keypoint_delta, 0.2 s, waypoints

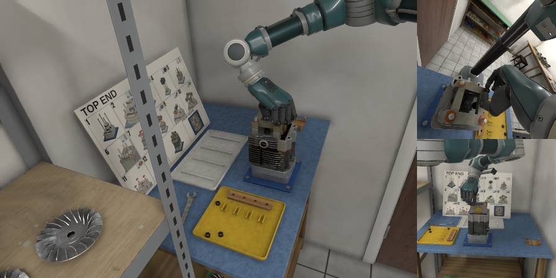R 146 440 680, 6 100 -3, 77 -7 -63, 4, tips 18 32 107, 19 57 108, 6 44 74, -10 40 66, -21 39 60. Base. Camera 1443, -6 57 82, 99 10 0

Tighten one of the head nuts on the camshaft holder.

R501501502504499500486500496t501505497i500498498m500500497r500500497l501500497
